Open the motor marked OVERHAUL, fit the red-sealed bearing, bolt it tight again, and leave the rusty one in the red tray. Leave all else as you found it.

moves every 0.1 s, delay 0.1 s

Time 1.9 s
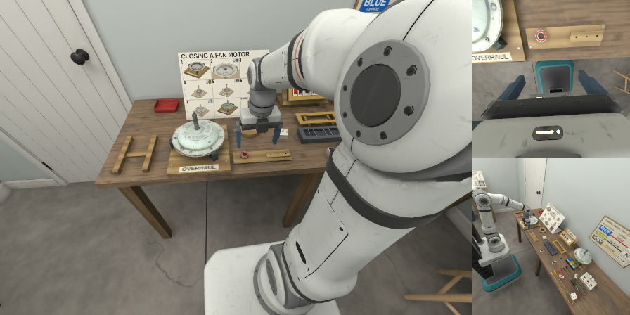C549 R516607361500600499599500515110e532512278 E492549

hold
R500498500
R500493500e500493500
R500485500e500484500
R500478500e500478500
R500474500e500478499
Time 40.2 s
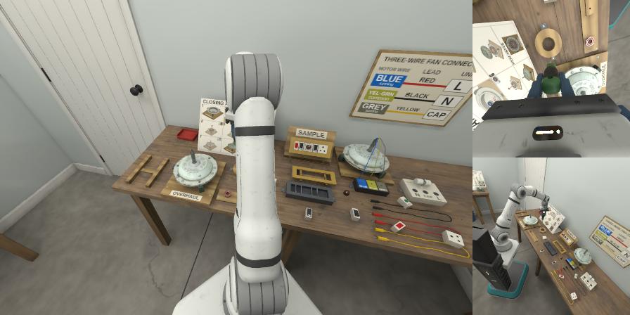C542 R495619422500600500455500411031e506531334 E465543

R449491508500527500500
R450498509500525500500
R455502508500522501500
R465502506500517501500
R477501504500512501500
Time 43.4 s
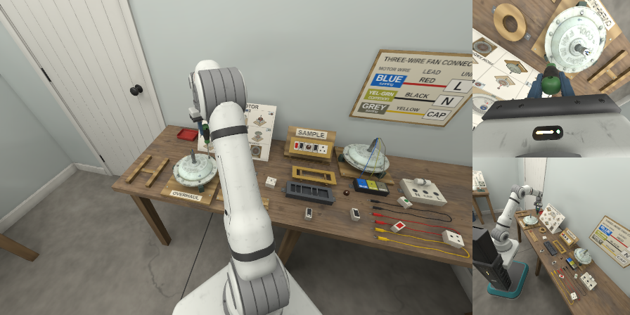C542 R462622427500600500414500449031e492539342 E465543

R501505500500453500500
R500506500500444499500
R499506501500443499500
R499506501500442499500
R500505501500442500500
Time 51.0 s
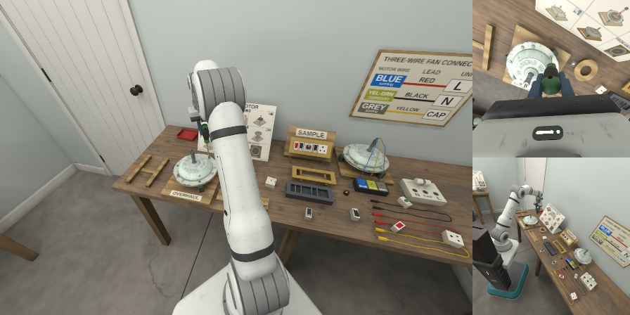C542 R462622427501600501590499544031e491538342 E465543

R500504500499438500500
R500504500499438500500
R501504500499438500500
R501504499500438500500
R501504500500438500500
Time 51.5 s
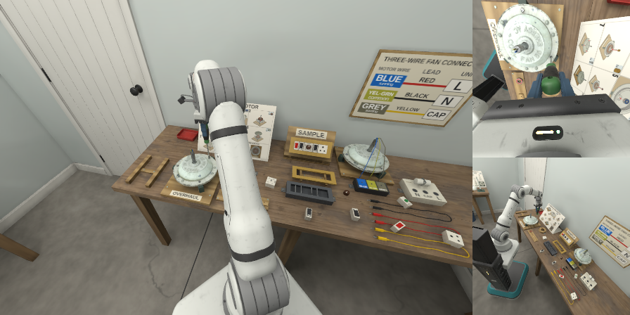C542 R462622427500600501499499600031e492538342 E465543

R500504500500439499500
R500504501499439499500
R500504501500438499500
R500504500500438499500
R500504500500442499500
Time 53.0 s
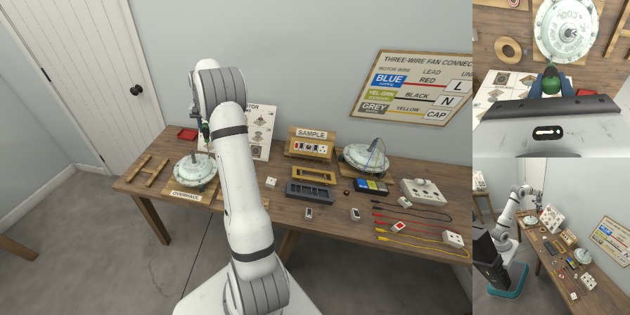C542 R462621427500600500400500503031e492538342 E465543

R500500499499561500500
R500500499500561500500
R500500499500561500500
R499500499500561500500
R499500499500561500500
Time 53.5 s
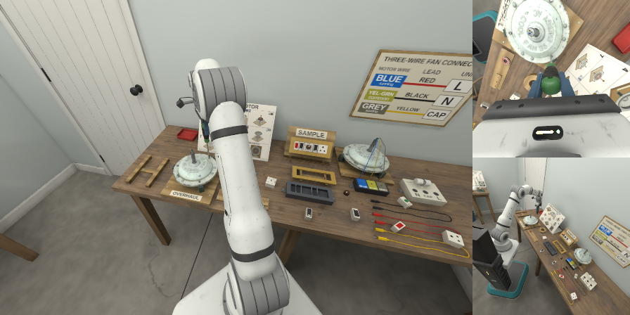C542 R462621426500600500468500595031e492538341 E465543

R499499499500561501500
R500499500500561501500
R500500500499561501500
R499500500499561500500
R499500500500561500500
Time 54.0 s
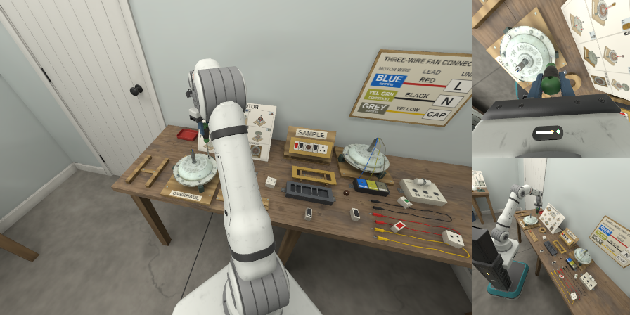C542 R462621426500600500571500570031e492538341 E465543

R499500501500561500500
R500499501500561501500
R500500501500561501500
R500499500500561500500
R500500500499561500500
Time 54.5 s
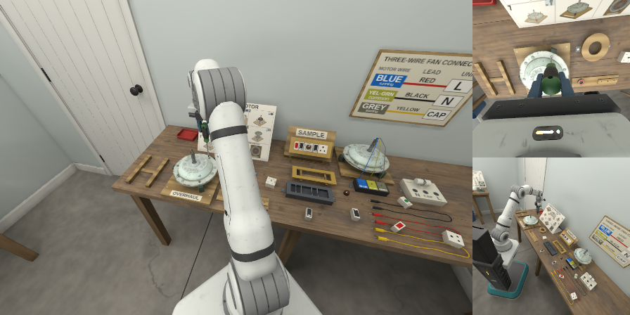C542 R462621427500600500597500478031e492538342 E465543

R500500501500561501500
R501500501500562501500
R501499500500562500500
R501500500500557500500
R500504500500536500500
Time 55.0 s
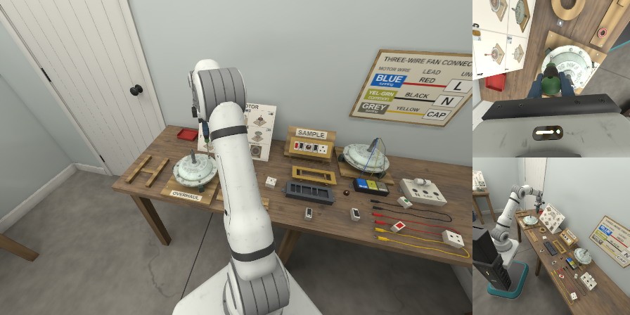C542 R462621427500600500511500401031e492539342 E465543

R500507500500510500500
R500506500500477500500
R499505500501452500500
R499505500501441500500
R499504500500438500500
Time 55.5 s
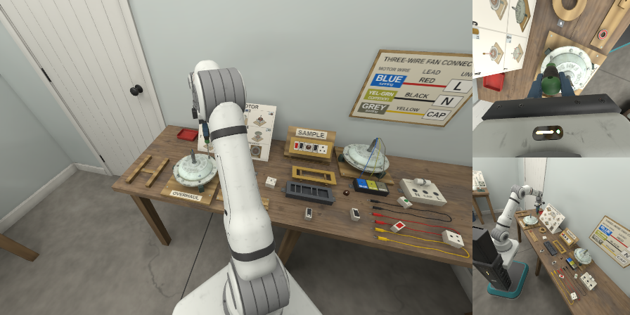C542 R462622427500600500534500406031e491539342 E465543

R499504500500438500500
R499504500500438500500
R499504499500438501500
R500504499500437501500
R500504499500437501500
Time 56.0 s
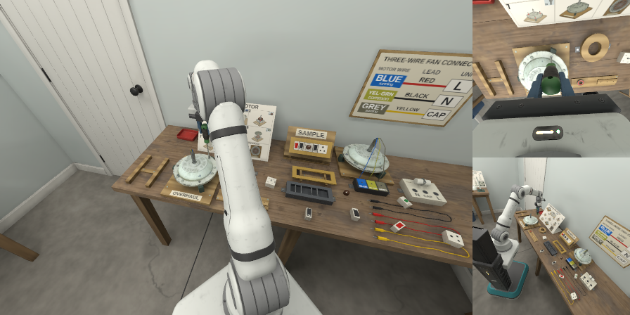C542 R462622427501600500599499489031e491539342 E465543

R499504499500438500500
R499504499500438500500
R500504499500438500500
R500504500499438500500
R500504500499437500500
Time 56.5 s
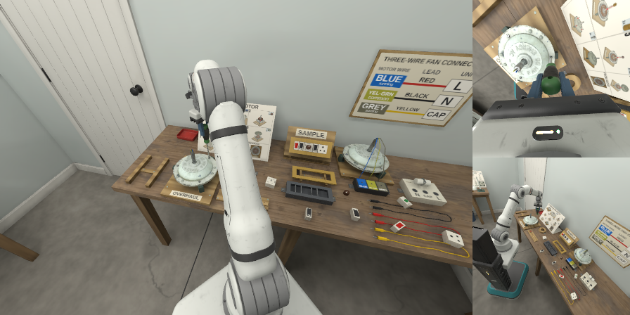C542 R462622427500600501553499585031e492538342 E465543

R500504500499437500500
R501504499500438500500
R501504500500438500500
R500504500500438499500
R500504501499438499500
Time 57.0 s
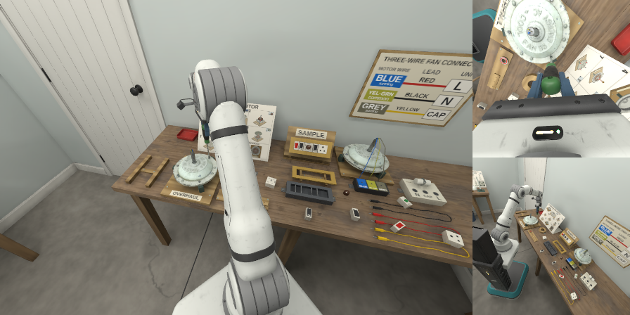C542 R462622427500600501446499584031e492538342 E465543

R500504501500438499500
R500504501500438500500
R500504500500442499500
R500504500500462499500
hold
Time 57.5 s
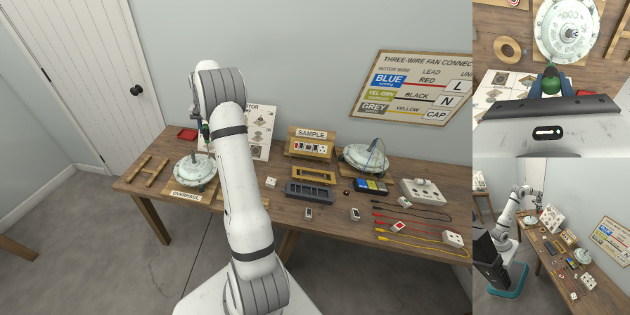C542 R462622427500600500400500501031e492539342 E465543

R501504500500497500500
hold
hold
R500499500
R500495500500503500500
R500494500500524500500
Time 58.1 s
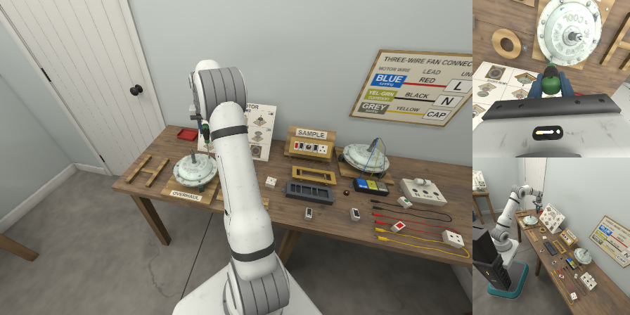C542 R462622427500600500401500489031e492539342 E465543

R501496499500547500500
R500499499499559500500
R500500499499561500500
R500500499500561500500
R500500499500561500500
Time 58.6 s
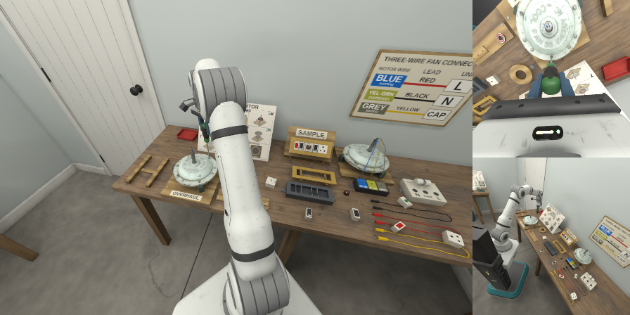C542 R462621427500600500430500571031e492538341 E465543

R499499499500561500500
R499500499499561500500
R499500499500561501500
R500500500500561501500
R500499500500561500500
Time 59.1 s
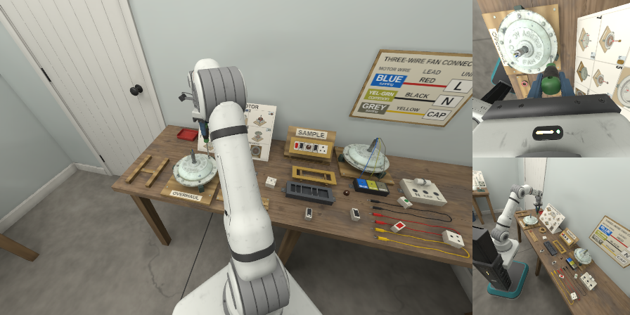C542 R462621426500600500533500594031e492538341 E465543

R499499500499561500500
R499500500499561501500
R500500501500561501500
R500500501500561500500
R500500500500561500500
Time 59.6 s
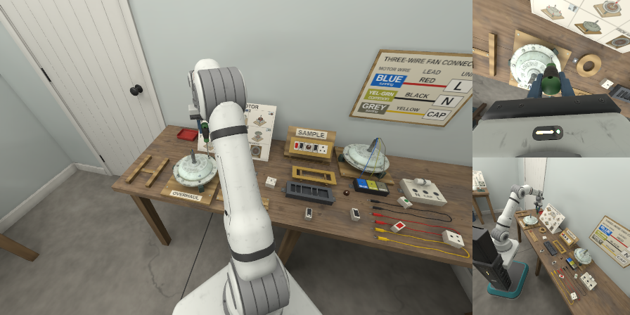C542 R462621427500600500599500511031e492538342 E465543

R500500500500562500500
R500499501500562501500
R500499501500561501500
R501500501500561500500
R501500500500561500500
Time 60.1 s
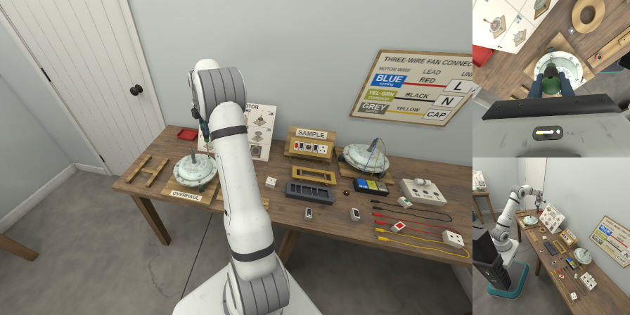C542 R462621427500600500553500415031e492539342 E465543

R500500500500557501500
R500503500500536501500
R501507500500510500500
R500507500500478499500
R500507500500452499500
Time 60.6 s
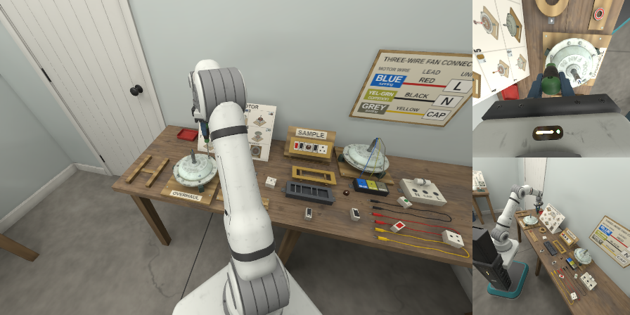C542 R462621427499600501495501400031e492539342 E465543

R500507500500440499500
R500507500500438499500
R500507500500438499500
R500507500501437499500
R500507500501437499500
